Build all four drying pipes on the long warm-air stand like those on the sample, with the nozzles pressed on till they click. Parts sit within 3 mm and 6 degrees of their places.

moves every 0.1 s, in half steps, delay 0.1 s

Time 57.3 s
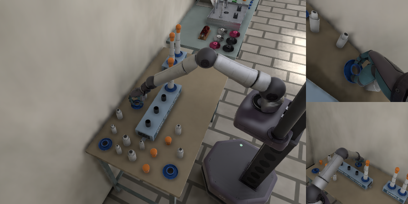C550 R458765474500600500405500531035t515521624i524570625m506571625r490541558l479540553e554659452

R594410510500508500500r500501498l500501499
R610418510500508500500
R618428509500508500500
R627440511500508498500r500501499l500501499
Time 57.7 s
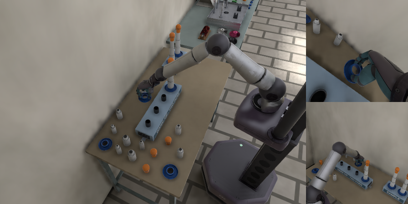C550 R474751476499600500407499536035t515521624i524570625m506571625r490542557l478541552e565640450

R629454511498508498500
R620476509498508498500
R604498508500508498500
R572518505
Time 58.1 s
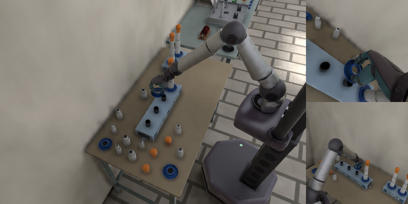C550 R495745477500600500408500540035t515521624i524570625m506571625r490542556l478542551e576628448

R542528504
R520524503
hold
R504502500
